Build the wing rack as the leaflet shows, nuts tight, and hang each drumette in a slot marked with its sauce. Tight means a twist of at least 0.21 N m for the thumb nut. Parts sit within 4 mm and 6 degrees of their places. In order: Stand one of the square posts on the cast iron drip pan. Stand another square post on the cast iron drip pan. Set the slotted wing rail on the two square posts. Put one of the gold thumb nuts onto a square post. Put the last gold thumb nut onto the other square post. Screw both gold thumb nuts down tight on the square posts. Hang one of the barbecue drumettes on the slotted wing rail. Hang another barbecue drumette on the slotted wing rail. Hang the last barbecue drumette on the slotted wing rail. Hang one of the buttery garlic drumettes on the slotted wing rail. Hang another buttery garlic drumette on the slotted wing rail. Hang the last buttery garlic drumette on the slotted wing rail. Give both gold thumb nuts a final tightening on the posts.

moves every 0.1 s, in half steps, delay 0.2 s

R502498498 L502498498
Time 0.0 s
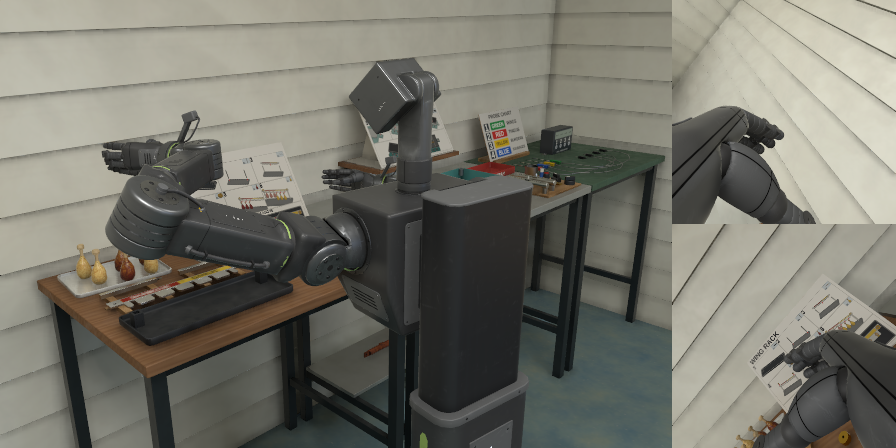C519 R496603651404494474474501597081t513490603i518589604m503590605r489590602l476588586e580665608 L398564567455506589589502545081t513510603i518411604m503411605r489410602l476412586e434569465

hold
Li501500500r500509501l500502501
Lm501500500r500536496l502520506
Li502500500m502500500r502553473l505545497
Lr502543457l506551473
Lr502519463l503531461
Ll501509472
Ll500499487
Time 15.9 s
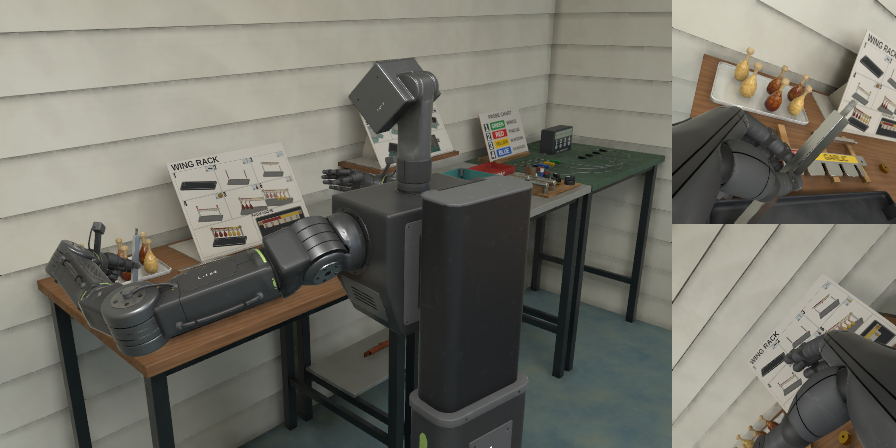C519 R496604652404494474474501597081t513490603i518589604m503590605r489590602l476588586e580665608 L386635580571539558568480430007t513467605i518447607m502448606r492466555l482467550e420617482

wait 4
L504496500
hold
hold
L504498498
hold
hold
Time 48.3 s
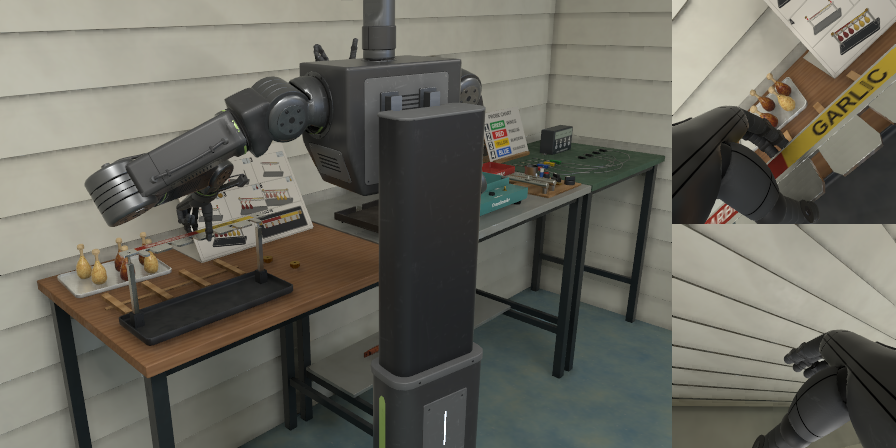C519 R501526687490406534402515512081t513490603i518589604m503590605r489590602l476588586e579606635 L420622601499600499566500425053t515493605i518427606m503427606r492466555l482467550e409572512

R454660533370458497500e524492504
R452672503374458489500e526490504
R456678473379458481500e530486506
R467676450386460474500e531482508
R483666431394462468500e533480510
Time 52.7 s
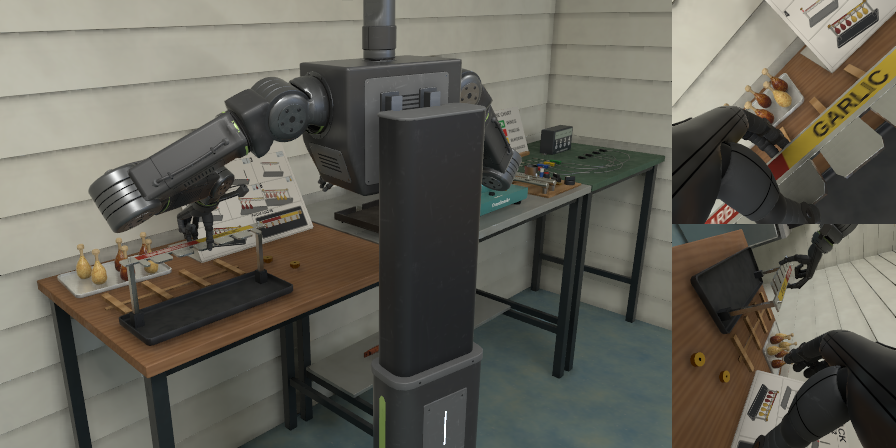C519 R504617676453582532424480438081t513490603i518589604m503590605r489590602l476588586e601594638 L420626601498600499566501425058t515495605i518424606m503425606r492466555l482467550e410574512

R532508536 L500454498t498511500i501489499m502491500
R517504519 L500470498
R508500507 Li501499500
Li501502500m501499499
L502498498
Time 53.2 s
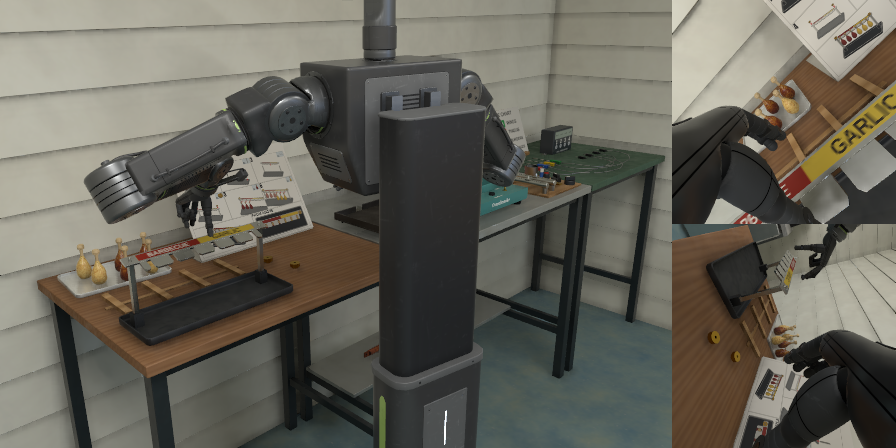C519 R510619685453582532424480438081t513490603i518589604m503590605r489590602l476588586e602593639 L420618601498600499566501425080t513507604i519414605m505415606r492466555l482467550e409571512

hold
L506496502t500497500i500502500m500503500
L522492524500506500500t500492500i500506500m500508500e494512534
L545488549500512500500t500490500m500506500e477502571
L563486573500518500500t500496500i500505500m500505500e462478608
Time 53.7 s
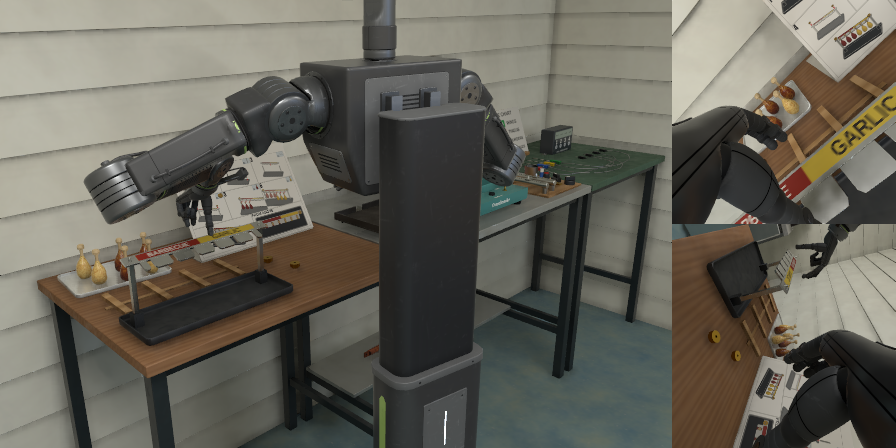C519 R510619684453582533424481438081t513490603i518589604m503590605r489590602l476588586e603593639 L421618602498600499566500425072t513503605i520418605m505418605r492466555l482467550e408572514

L570488581500522500500t499499500i500502500m500501500e461460626
L574490585500522500500t500495500i500504500m500504500e472460634
L578494590500524498500t500500499i500501500m500501500e489474634
L580496592500524498500t500498500i500502500m500502500e503484633
L582498592500524498500t500501500m500501500e513480631
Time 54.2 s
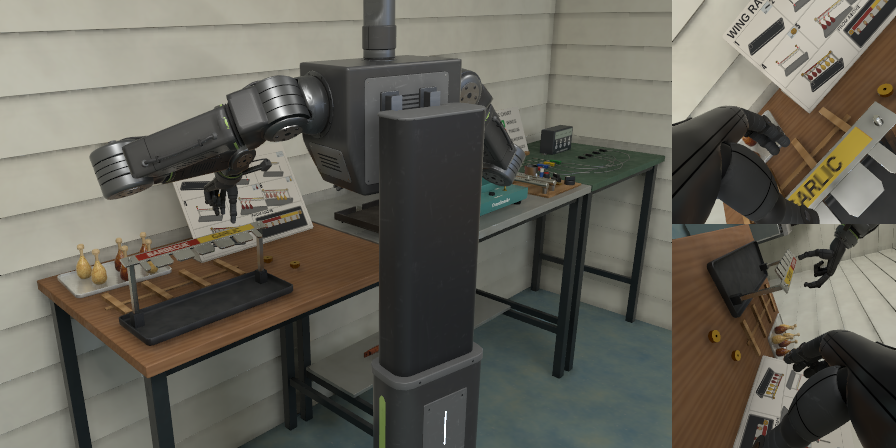C519 R510619685453582533424481438081t513490603i518589604m503590605r489590602l476588586e603593639 L437616620498600499553500415059t513495605i520424605m505424605r492466555l482467550e402567541

L584498592500524498500e519466630
L582500594502524498500m500501500e529454628
L580512592502524498500e538460619
L576530588502522498500e547484604
L567556575502520498500
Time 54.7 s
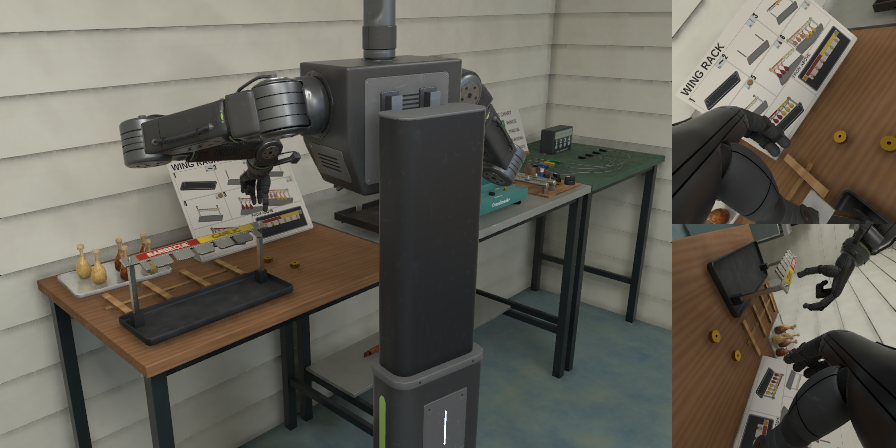C519 R510619685453582533424481438081t513490603i518589604m503590605r489590602l476588586e603593639 L455617642499600499536500407058t513496605i520425605m505425605r492466555l482467550e407560571

L556580562502516498500
L543600547502514498500
L534610534502510498500
L524610524502508498500
L519606515
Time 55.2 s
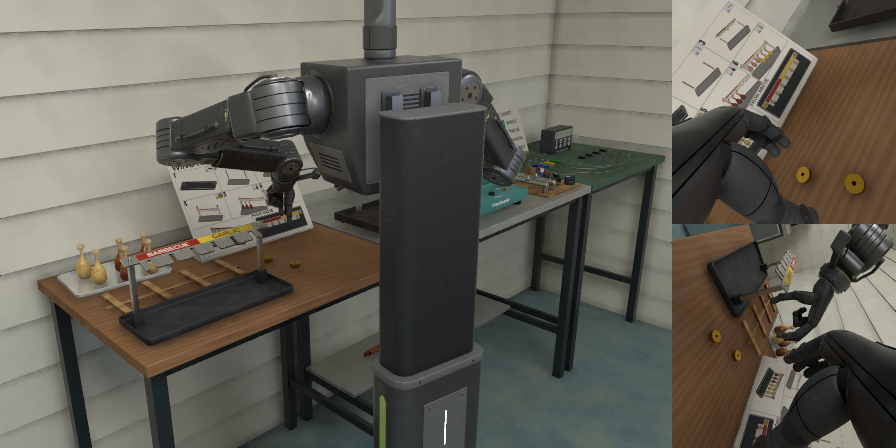C519 R510619685453582533424481438081t513490603i518589604m503590605r489590602l476588586e603593639 L467635657499600499524499403058t513496605i520425605m505425605r492466555l482467550e419568585

L512594507
L506580500502502498500
L500552496
L498526496
L498508496
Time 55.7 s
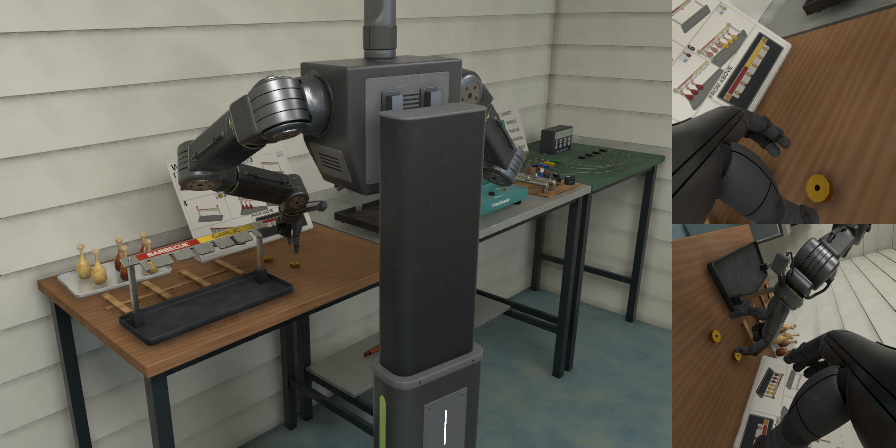C519 R510619685453582533424481438081t513490603i518589604m503590605r489590602l476588586e603593639 L470655660500600500521500402058t513496605i520425605m505425605r492466555l482467550e427580585

hold
hold
L500514498t500499500i500502500m500502500
L500530498t500496500i500505500m500505500
L500540496i500505500m500505500
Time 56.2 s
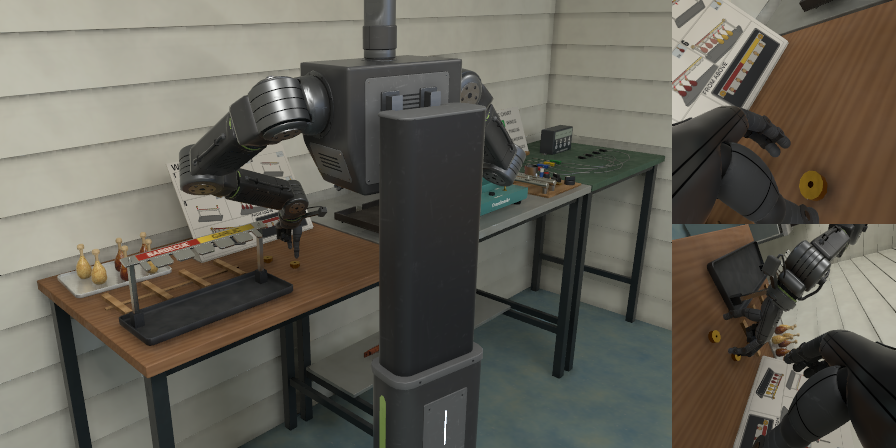C519 R510619685453582533424481438081t513490603i518589604m503590605r489590602l476588586e603593639 L470657660500600500521500402057t513496605i520426605m505426605r492466555l482467550e428581585

L498538496t500496500i500505500m500505500e518516503
L498532496t500496500i500505500m500505500
L500526498t500496500i500505500m500505500
L500516496t500496500i500505500m500505500
Lt500496500i500505500m500505500
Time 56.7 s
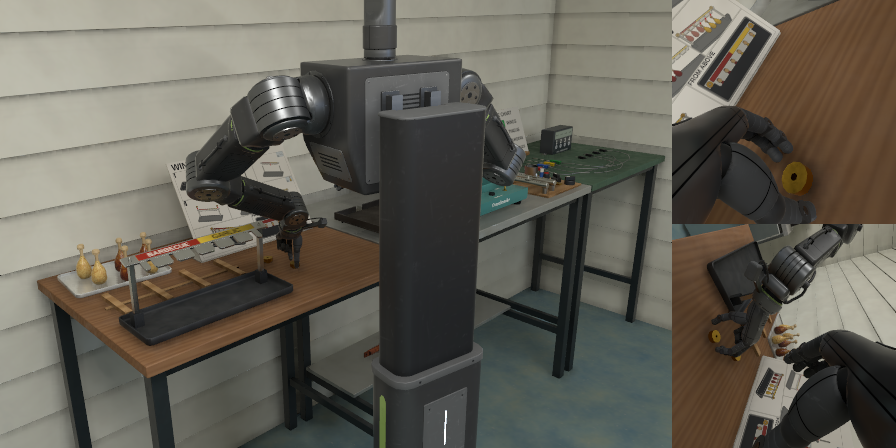C519 R510619685453582533424481438081t513490603i518589604m503590605r489590602l476588586e603592639 L470665660500600500521500402042t513490605i520435605m505435605r492466555l482467550e431585585

Lt500496500i500505500m500505500
Lt500496500i500505500m500505500
Lt500496500i500505500m500505500
Lt500495500i500505500m500505500
Lt500495500i500505500m500505500
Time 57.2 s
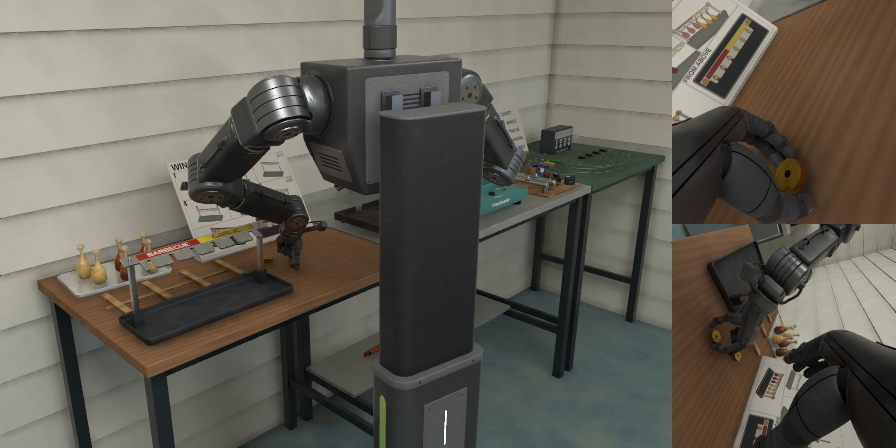C519 R510619685453582533424481438081t513490603i518589604m503590605r489590602l476588586e603592639 L470665659500600500521500402029t513484605i520443605m505442605r492466555l482467550e432585585

Lt500495500i500505500m500505500
Lt499500500i500505500m500503500
Lt500494499i499502499m500502499
Lt501485496i499505498m500505497r500500498l500500498
L500496498t502477493i499508497m500508496l501500498
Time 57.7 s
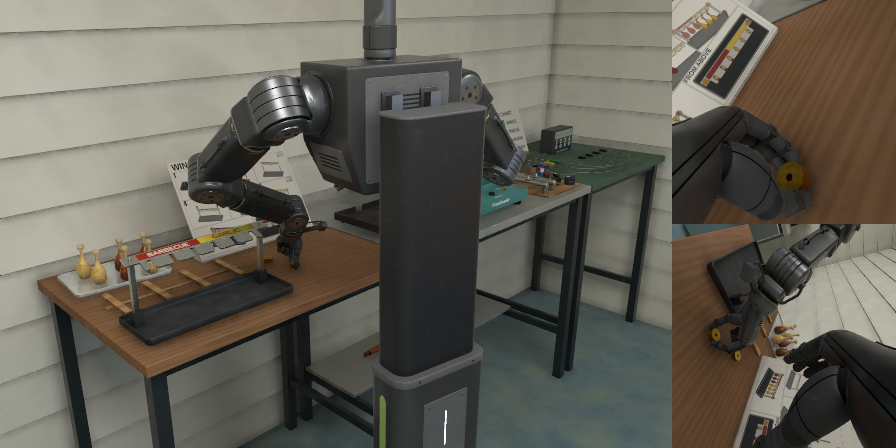C519 R510619685453582533424481438081t513490603i518589604m503590605r489590602l476588586e603592639 L470665659500600500521500402022t513481605i520447605m505446605r492466555l482467550e431585585

L500478498i499510497m499509496r500500497
L500458498t502479494i498511497m499511496l501500498
L498446498r500500498
L500448496i498511496r500500498l500500498
L500464498r500500498l500500498
